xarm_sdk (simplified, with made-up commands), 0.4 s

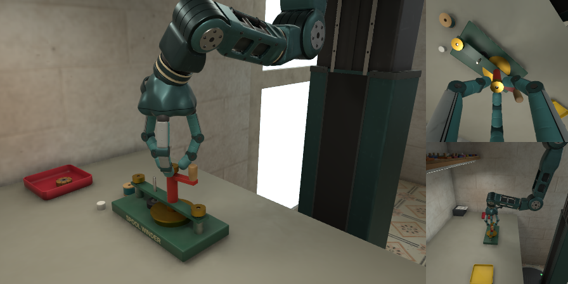R 409 2 131, -1 0 -100, -39 92 1, 26, tips 0 -22 152, 18 10 152, -18 11 152. Base. Camera 627 484 340, -51 -80 -31, -84 54 0
arm.set_servo_cartesian([408.6, 2.0, 130.6, 179.6, -0.3, -157.3])
arm.set_gripper_position(147)
arm.move_thumb(0.0, -21.6, 152.3)
arm.move_index(17.8, 10.2, 151.8)
arm.move_middle(-18.2, 10.5, 152.5)
base.move(0.0, 0.0, 0.0)

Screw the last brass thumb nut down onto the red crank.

arm.set_servo_cartesian([409.0, 1.9, 130.2, 180.0, 0.1, -116.7])
arm.set_gripper_position(39)
arm.move_thumb(0.0, -15.1, 149.3)
arm.move_index(10.3, 5.6, 148.1)
arm.move_middle(-9.3, 5.7, 148.2)
